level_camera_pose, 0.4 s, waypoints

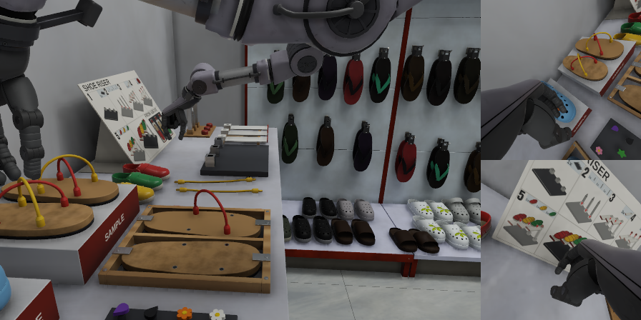R -220 316 1120, 1 100 0, -95 1 30, 11, tips 15 28 124, 22 65 126, 5 44 74, -11 40 66, -27 38 59. L -243 135 351, 19 97 -15, 91 -23 -35, 27, tips 15 -26 124, 22 -68 125, 5 -68 125, -11 -40 66, -27 -37 60. Base. Camera 390, 0 34 94, 100 0 0
R445579530501600500405501530011t500500500i500500500m500500500r500500500l500500500 L439534338519597485591477465027t500500500i500500500m500500500r500500500l500500500 B500500500

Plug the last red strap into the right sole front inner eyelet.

R455578493506598482401508507011 L439534338519597485591476465027
